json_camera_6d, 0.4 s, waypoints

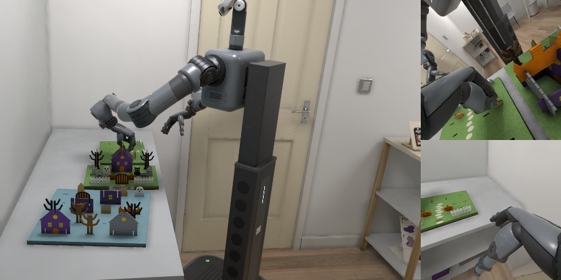R -200 -43 2242, -26 94 -21, -86 -13 49, 96, tips 17 -13 122, 29 106 123, 6 107 125, -18 107 121. L -387 49 1949, -1 94 34, -97 8 -25, 0, tips 17 -40 123, 24 -53 125, 6 -53 124, -14 -43 56. Base. Camera 764, 9 -94 -32
{"right": {"position": [-0.200, -0.043, 2.242], "rotation": [-0.430, -0.307, -0.849, -0.864, -0.134, 0.486], "gripper": 0.096, "thumb": [0.017, -0.013, 0.122], "index": [0.029, 0.106, 0.123], "middle": [0.006, 0.107, 0.125], "ring": [-0.018, 0.107, 0.121]}, "left": {"position": [-0.387, 0.049, 1.949], "rotation": [0.259, 0.327, -0.909, -0.966, 0.083, -0.246], "gripper": 0.000, "thumb": [0.017, -0.040, 0.123], "index": [0.024, -0.053, 0.125], "middle": [0.006, -0.053, 0.124], "ring": [-0.014, -0.043, 0.056]}, "base": [0.000, 0.000, 0.000]}

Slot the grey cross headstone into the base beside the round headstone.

{"right": {"position": [-0.200, -0.043, 2.242], "rotation": [-0.431, -0.306, -0.849, -0.863, -0.135, 0.487], "gripper": 0.096, "thumb": [0.017, -0.013, 0.122], "index": [0.029, 0.106, 0.124], "middle": [0.006, 0.107, 0.125], "ring": [-0.018, 0.107, 0.121]}, "left": {"position": [-0.389, 0.058, 1.952], "rotation": [0.258, 0.327, -0.909, -0.966, 0.081, -0.245], "gripper": 0.000, "thumb": [0.022, -0.067, 0.110], "index": [0.022, -0.033, 0.116], "middle": [0.006, -0.043, 0.119], "ring": [-0.013, -0.043, 0.056]}, "base": [0.000, 0.000, 0.000]}
